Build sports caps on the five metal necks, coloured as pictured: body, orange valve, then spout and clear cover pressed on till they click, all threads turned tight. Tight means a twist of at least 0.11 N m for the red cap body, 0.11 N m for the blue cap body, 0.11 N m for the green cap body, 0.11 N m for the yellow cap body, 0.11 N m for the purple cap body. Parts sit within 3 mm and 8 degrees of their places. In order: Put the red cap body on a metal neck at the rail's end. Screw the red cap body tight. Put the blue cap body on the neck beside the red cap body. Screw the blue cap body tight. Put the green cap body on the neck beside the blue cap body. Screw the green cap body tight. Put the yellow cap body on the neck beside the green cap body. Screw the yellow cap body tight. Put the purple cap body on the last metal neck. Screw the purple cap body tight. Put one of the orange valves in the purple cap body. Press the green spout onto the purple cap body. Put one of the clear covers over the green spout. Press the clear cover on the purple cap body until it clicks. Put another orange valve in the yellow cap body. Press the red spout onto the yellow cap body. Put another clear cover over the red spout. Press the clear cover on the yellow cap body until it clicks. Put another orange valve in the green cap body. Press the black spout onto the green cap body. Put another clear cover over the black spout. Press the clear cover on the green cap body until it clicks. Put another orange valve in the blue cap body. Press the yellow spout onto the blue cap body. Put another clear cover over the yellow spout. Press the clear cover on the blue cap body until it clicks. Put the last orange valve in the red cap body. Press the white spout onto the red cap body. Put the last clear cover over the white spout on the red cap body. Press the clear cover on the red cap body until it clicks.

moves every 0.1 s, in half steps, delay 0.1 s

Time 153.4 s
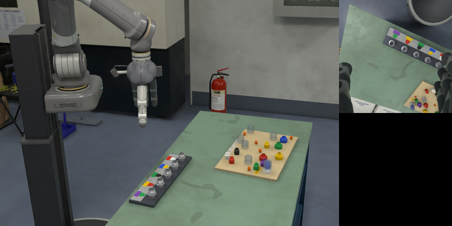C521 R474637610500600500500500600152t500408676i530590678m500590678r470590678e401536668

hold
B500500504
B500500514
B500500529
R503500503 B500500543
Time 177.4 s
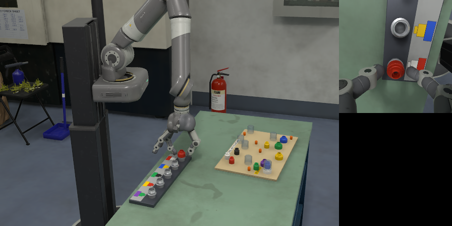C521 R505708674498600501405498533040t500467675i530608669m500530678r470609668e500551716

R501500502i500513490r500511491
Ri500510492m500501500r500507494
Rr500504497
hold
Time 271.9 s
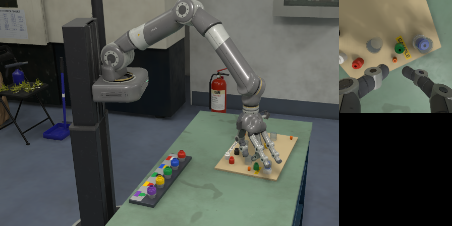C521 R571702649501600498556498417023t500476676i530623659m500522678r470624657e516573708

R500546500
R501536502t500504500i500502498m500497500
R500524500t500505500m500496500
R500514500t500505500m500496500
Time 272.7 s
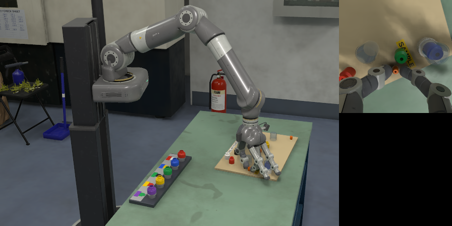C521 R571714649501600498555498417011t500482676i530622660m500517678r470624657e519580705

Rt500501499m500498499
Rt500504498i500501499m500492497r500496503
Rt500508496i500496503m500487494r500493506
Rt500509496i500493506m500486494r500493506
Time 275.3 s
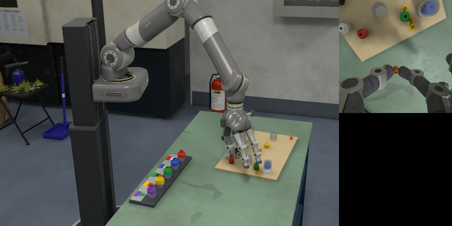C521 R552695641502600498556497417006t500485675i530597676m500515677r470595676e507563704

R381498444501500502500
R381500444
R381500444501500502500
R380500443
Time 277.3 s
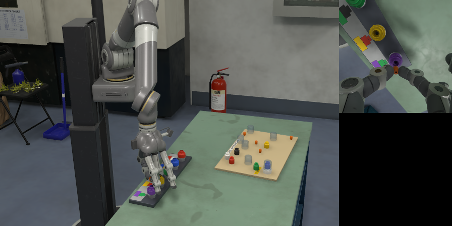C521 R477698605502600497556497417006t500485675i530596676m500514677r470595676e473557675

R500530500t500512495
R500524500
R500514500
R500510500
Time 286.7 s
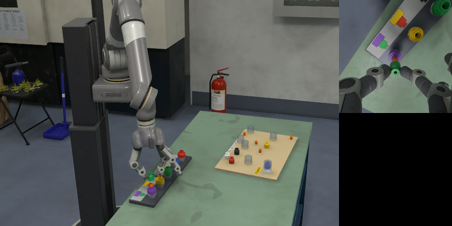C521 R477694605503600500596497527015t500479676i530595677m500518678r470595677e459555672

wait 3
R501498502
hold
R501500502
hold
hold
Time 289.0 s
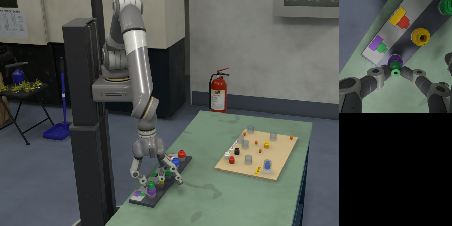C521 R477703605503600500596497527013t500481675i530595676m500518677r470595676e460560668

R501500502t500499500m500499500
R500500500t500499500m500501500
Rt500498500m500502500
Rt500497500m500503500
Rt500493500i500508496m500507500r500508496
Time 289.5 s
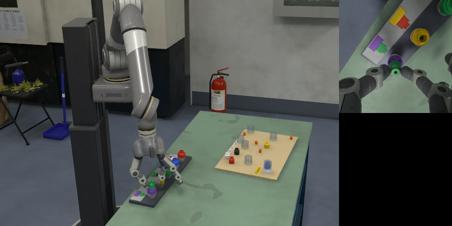C521 R477702605502600501596497527018t500479675i530595676m500520677r470595676e460559668

Rt500492500i500517491m500508500r500517491
Ri500517490r500522486
R500488500i500514490m500502500
R501476502i500507494r500513490
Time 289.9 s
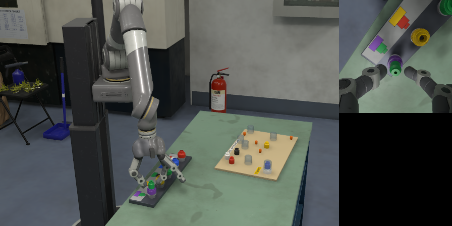C521 R477702605502600501596497527032t500472675i530611668m500527677r470610668e460559668

R512464509i500508494r500508493
R530456519t500496500m500504500r500506495
R560466536i500507494
R585486553i500505496
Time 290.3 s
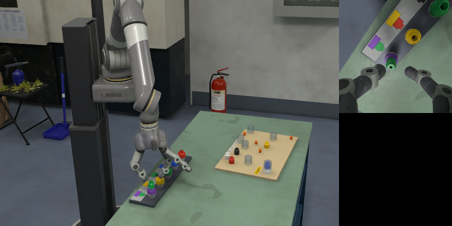C521 R480695607503600501596497527035t500470675i530616665m500528678r470623658e461555673

R606498566502500499500i500508493
R615500572i500509492
R618498573i500505496
R619500575i500502498e563498541
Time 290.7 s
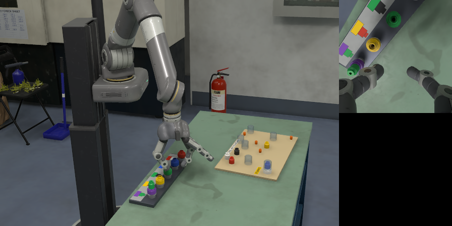C521 R502693620503600501596497527041t500467675i530622659m500531678r470625657e471552680

R619500575e560502540
R618500573501500497500e556506538
R617500571
R618500573
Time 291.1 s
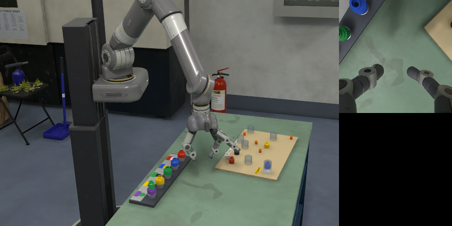C521 R528693636503600501596496526041t500467675i530624657m500531678r470625657e484552689

R619500575
R618502573
R611508570501498497500
R604516565
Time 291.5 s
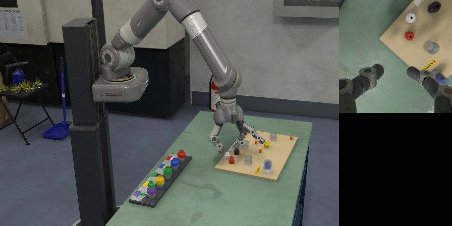C521 R554693652503600501596496526041t500467675i530624657m500531678r470625657e497556698

R579524548
R552528531
R524522516
R507514503
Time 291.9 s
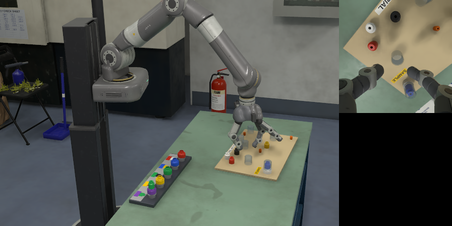C521 R572698664504600502596496527042t500467675i530624657m500531678r470625657e507563703

hold
hold
R498500501
hold
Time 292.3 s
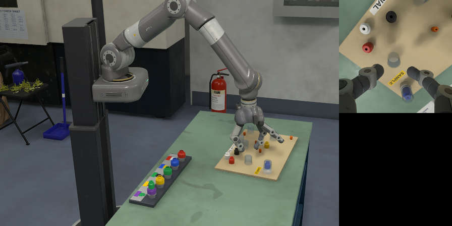C521 R573700664505600502596495527042t500467675i530624657m500531678r470625657e508564702

R500502500
R500506500
R500514500
R500526500
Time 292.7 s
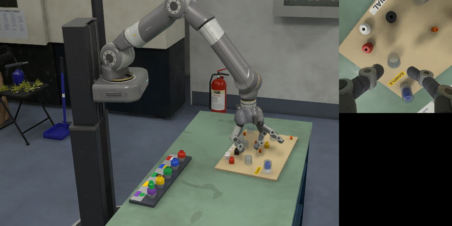C521 R573701664505600502596495527042t500467675i530624657m500531678r470625657e508565702

R500538500
R500538500
R500528500t500502500m500499500
R500516500499500498500t500504500m500496500
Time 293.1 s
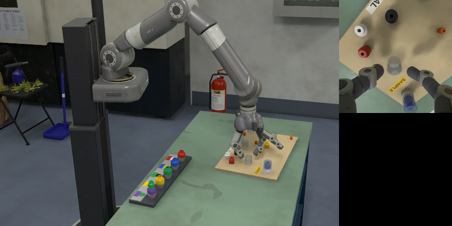C521 R573708664504600502596495527042t500467675i530624657m500531678r470625657e510569700

R500512500
R500508500t500504500m500496500
R500504500t500504500m500496500
Rt500504501m500496501
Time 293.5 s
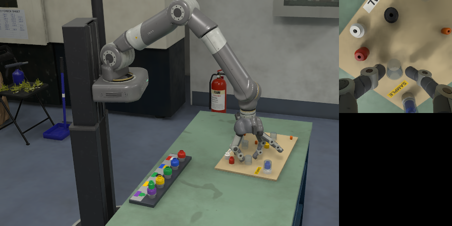C521 R573711664505600501596495527034t500470675i530624657m500528678r470625657e511571700

Rt500504501m500496501
Rt500504500m500496500
Rt500502499m500496498r500499501
Rt500505498i500495504m500491497r500495505
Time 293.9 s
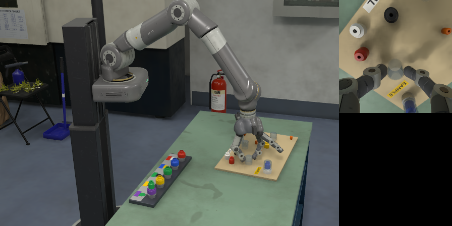C521 R573711664505600501596495527028t500474676i530624657m500525679r470625657e511570700

Rt500508497i500493506m500487495r500493506
Ri500493506r500493506
Rt500509497i500492506m500487496r500492506
Ri500492506r500492506
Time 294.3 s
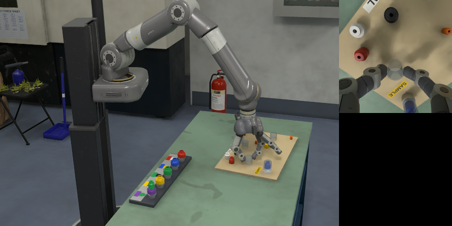C521 R573711664505600501596495527026t500474676i530618663m500523677r470618663e511571700

Ri500492506r500492506
Ri500492505r500492505
R500490500i500492505r500492505
R499476498i500493504
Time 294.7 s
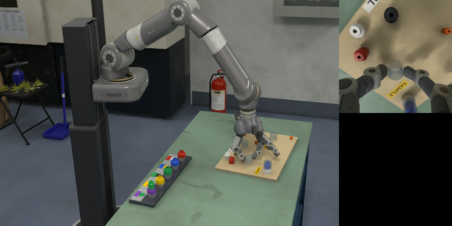C521 R573711664505600501596495527026t500474675i530608670m500523678r470608670e511571700

R488452491i500493504r500494504
R468432482
R440422464i500495502r500497502
R414426448r500500499
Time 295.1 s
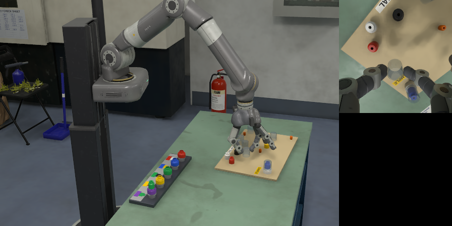C521 R568699661506600501596494527026t500474675i530600674m500523678r470602674e506564701

R394446434i500497501
R383470429i500496501r500500499
R382488427r500496502
R382496427i500498501r500494503
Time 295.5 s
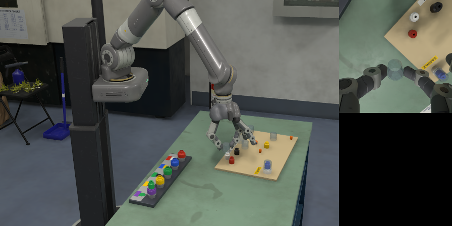C521 R544689647506600501596494527026t500474675i530595676m500523678r470601673e491552696

R381500425502500503500
R379500426
R380500428
R382500427
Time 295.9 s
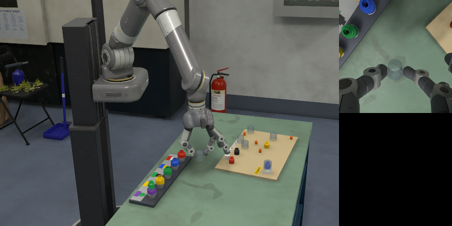C521 R518689631505600502596495528026t500474675i530595676m500523678r470596676e478549688

R382500427
R382500427e454508467
R387500431
R396502438
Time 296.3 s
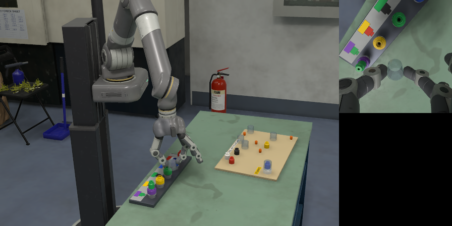C521 R492689615505600502596495527026t500474675i530594676m500523678r470596676e466550680

R420506451
R450510468
R477508486499502503500
R493506497
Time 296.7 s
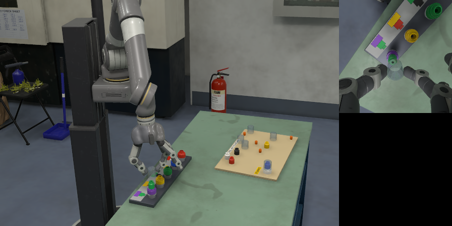C521 R477690605505600503596495527026t500474675i530594676m500523678r470596676e458553674

hold
hold
hold
R500506500
R500516500502500499500
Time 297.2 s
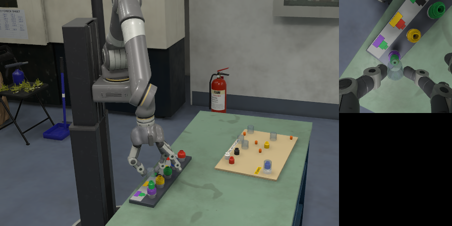C521 R477691605504600502596496527026t500474675i530594676m500523678r470596676e459553674

R500526500
R500534500
R500534500
R500528500
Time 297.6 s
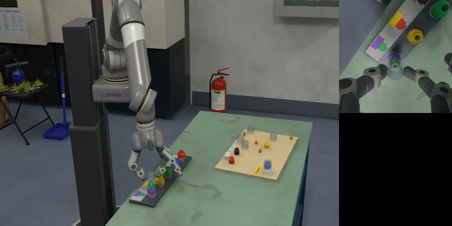C521 R476696605504600503596495527026t500474675i530594676m500523678r470596676e459556671

R500522500
R501516502t500506498m500490497r500499500
R501512502t500502499m500497499
Rt500499500m500501500r500501500
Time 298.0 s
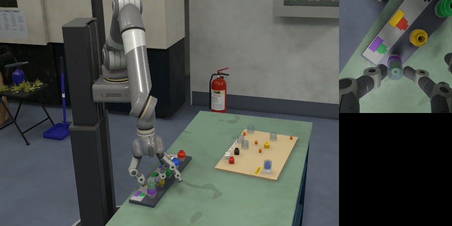C521 R477701605504600503596495527026t500474675i530594676m500523678r470595676e460559668

Rt500498500m500502500r500501500
R500500500t500496500m500503500
R500492500
R500486500
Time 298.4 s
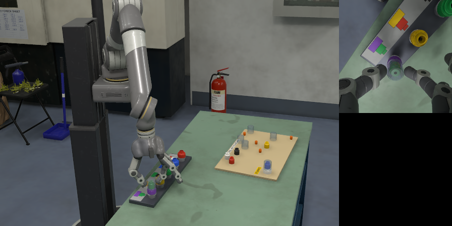C521 R477702605504600503596495527031t500472675i530594676m500526678r470596676e460559668

R501476502497500499500i500514493m500501500r500513493
R503470501496500500500t500503500i500530481m500497500r500529481
R503474501497500502500t500504500m500496500
R500486500i500517487m500496500
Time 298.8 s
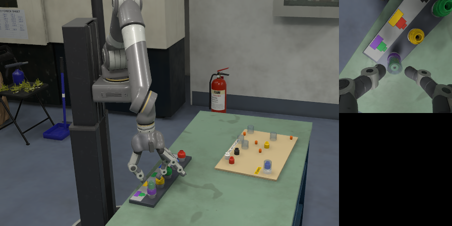C521 R477696605504600501596496527032t500471675i530615665m500526678r470615665e459556671

R500494500t500504500m500496500
Rt500504500m500496500
R500502500t500504500m500496500
R500506500t500504500m500496500
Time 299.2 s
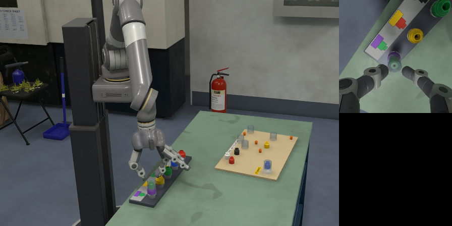C521 R477695605504600501596496527022t500476675i530625657m500521678r470624657e460555672

R500514500t500504500m500496500
R500518500t500504500m500496500
R500520500t500504500m500496500
R500520500t500499500m500498499
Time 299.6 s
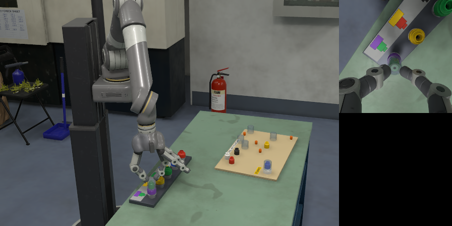C521 R477698605503600501596496527015t500480675i530625657m500518678r470624657e460557671

R501524502t500502499i500497503m500493497r500498501
R501526502t500503499i500494505m500493498r500496504
Rt500503500i500493506r500495505
R502516503t500502500i500497503m500495499r500495504
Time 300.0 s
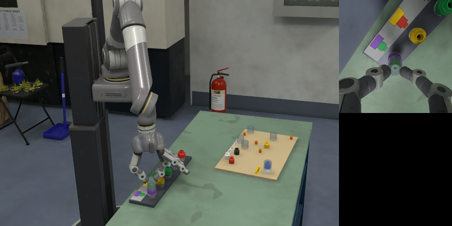C521 R477698605503600500596497527015t500480674i530621660m500518677r470622660e460557670

R501496502t500501500i500502498m500497499r500499500
R501480502t500499500i500504496m500500499r500505496
R501478502t500499500r500503497
Rt500498500i500505495m500503500
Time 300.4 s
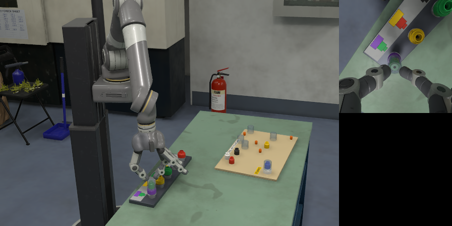C521 R477696605503600501596497527015t500480674i530618663m500517676r470618663e460556671

Rt500497501i500505496m500503501r500505496
Rm500503501r500505496
R500498500t500498501i500505496m500503501
R500490500t500498501i500504496m500502501r500505496
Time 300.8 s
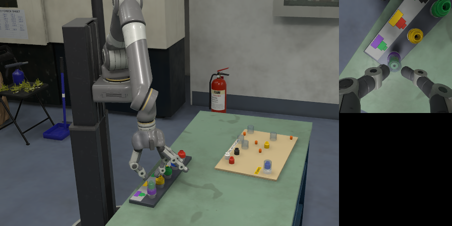C521 R477695605503600501596496527020t500477675i530622660m500521677r470619662e460555672

R503484501r500505496
R514488510r500505495
R531494523
R558498541r500503497
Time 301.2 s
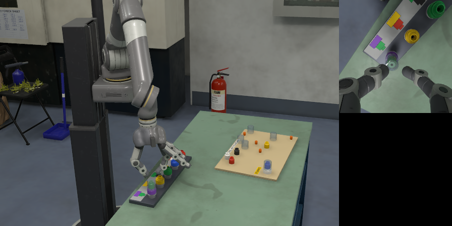C521 R479693607504600501596496527023t500476676i530624657m500522678r470622660e460554674

R583500559r500503497
R600500575r500503497
R609498581r500503497
R610500583r500503497
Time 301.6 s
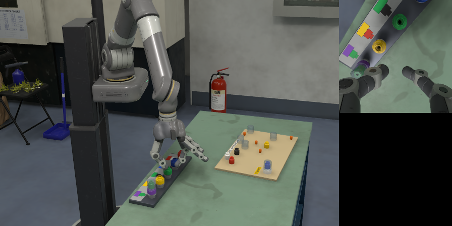C521 R498693620503600501596497527023t500476676i530625657m500522678r470620661e468551680

R609500581r500503497
R609500581
R609500581r500503497
R609500581r500503497
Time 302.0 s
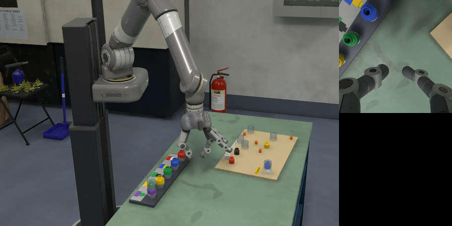C521 R522693638503600501596497527023t500476676i530625657m500522678r470618663e480549690

R612500582501498502500r500503497e561508549
R610500583
R611500582500500500500r500505496
R608500579
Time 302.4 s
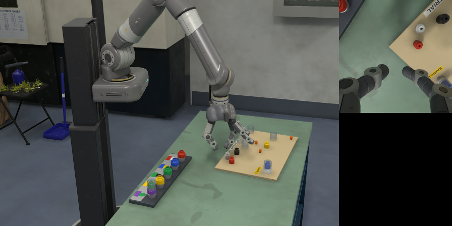C521 R546693657502600501596498527023t500476676i530625657m500522678r470616665e493551700

R608498579
R609502581r500505496
R609504581r500505496
R603512575
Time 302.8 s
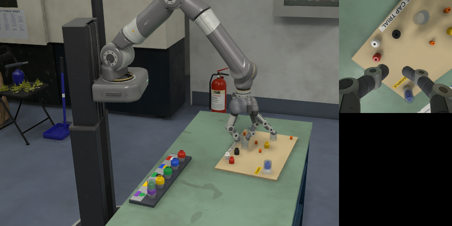C521 R570693674502600501596498527023t500476676i530625657m500522678r470622660e504556709

R593520567
R565526549r500502498
R539528530
R517522513499500498500
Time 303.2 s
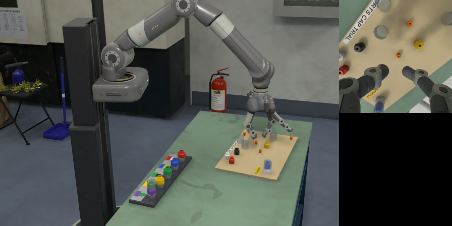C521 R588698687501600501596499527023t500476676i530625657m500522678r470623659e515566716

R504514502
hold
hold
hold
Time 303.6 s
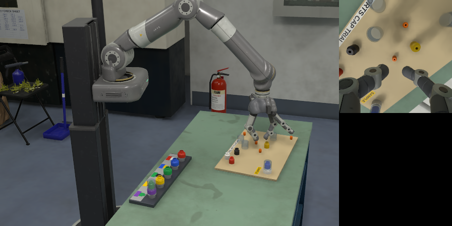C521 R589700688502600500596498527023t500476676i530625657m500522678r470623659e517569717

R500500500
R500502500
R500510500
R500520500
R500536500
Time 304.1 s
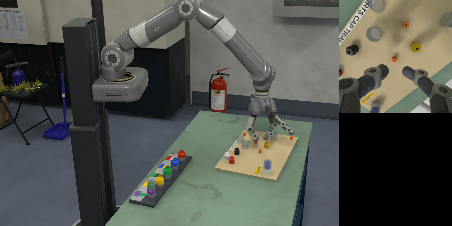C521 R589702688502600500596498527023t500476676i530625657m500522678r470623659e517569717

R500546500
R500546500
R500538500t500504500m500496500r500502498
R499524498t500505500
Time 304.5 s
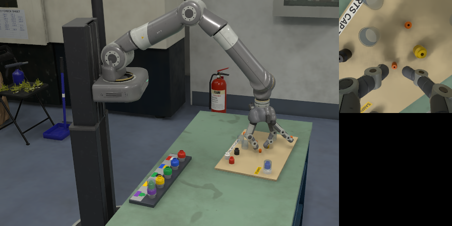C521 R589711688502600500596498527023t500476676i530625657m500522678r470623659e520574716

R499514498t500505500m500495500
R500508500t500505500m500495500
Rt500505500m500495500
R500502500t500505500m500495500
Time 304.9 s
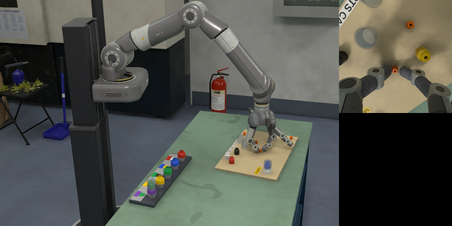C521 R589714688502600500596498527012t500481676i530625657m500516678r470622659e521577715

Rt500505500m500495500
Rt500503499i500499501m500495498r500502498
Rt500506497i500494505m500490495r500499501
Rt500509496i500493506m500485493r500494505
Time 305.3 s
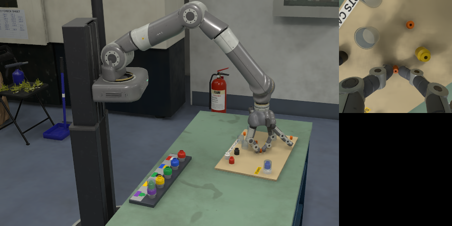C521 R589714688502600500596498527008t500484676i530624657m500515678r470622660e521577715

Ri500492506m500486494r500492507
Rt500509496i500492506m500486494r500491507
Ri500492506r500492506
Ri500492505
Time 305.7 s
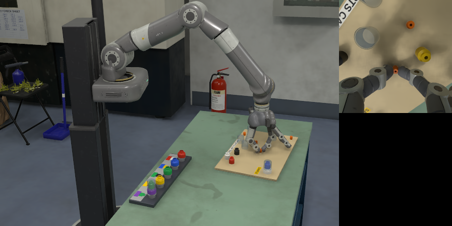C521 R589714688502600500596498527006t500484676i530615665m500514678r470612667e521577715

Ri500492505r500497502
Ri500492505
Ri500492505
Ri500492505r500499500
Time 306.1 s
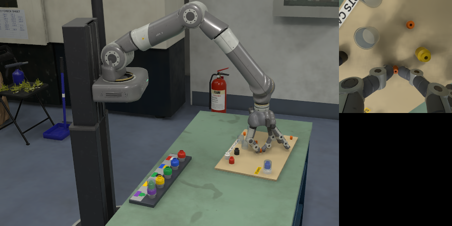C521 R589714688502600500596498527006t500484675i530605671m500514678r470608670e521577715

Ri500492504r500499501
Rr500497501
Ri500496502r500496502
hold
Ri500498501r500495503
